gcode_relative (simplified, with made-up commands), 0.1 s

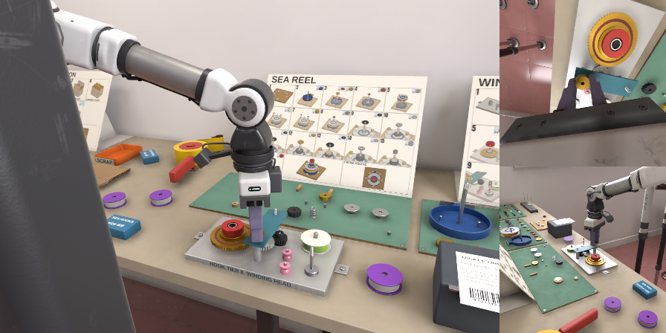R 563 -133 70, 0 0 -100, 97 26 0, 24. Base. Camera 44 -266 411, 89 24 -38, 24 -97 -5

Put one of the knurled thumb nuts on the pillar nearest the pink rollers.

G91 G1 X0.0 Y0.0 Z0.0 A-0.1 B0.0 C-0.2 S39.3
